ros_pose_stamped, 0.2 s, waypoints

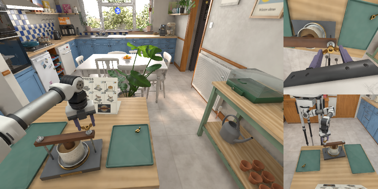R 645 328 248, 0 0 -100, 55 -83 0, 52. Base. Camera 259 12 691, 84 11 -53, 13 -99 0
pose: {position: {x: 0.6454, y: 0.3282, z: 0.2476}, orientation: {x: 0.958, y: 0.288, z: 0.001, w: 0.001}}
gripper: {position: 0.0524}
base: {forward: 0.0000, left: 0.0000, turn_left: 0.000}

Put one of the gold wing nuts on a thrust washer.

pose: {position: {x: 0.6455, y: 0.3282, z: 0.2464}, orientation: {x: 0.958, y: 0.288, z: 0.001, w: 0.001}}
gripper: {position: 0.0425}
